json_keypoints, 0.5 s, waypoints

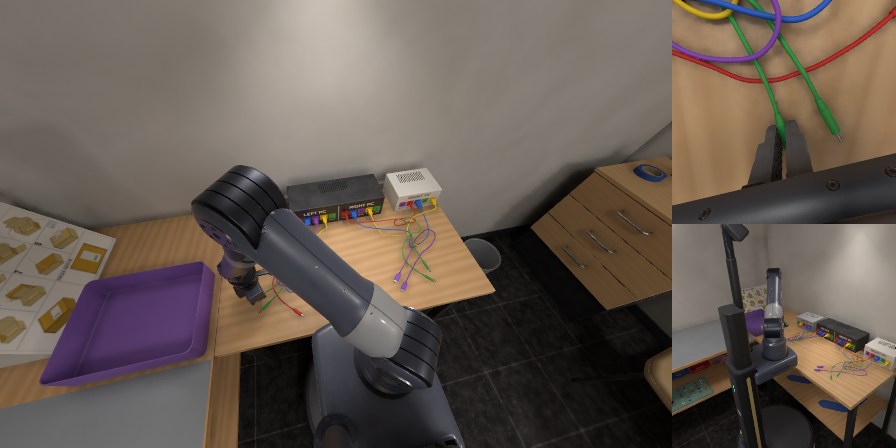R 331 343 12, 0 0 -100, -91 -41 0, 7. Base. Head -12 53. Camera 14 140 770, 59 -12 -80, -20 -98 0
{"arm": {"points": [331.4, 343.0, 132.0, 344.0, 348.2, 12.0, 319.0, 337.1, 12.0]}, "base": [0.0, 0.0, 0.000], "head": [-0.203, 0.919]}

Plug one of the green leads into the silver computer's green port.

{"arm": {"points": [350.5, 349.0, 182.1, 360.4, 349.8, 62.1, 340.6, 347.3, 62.1]}}
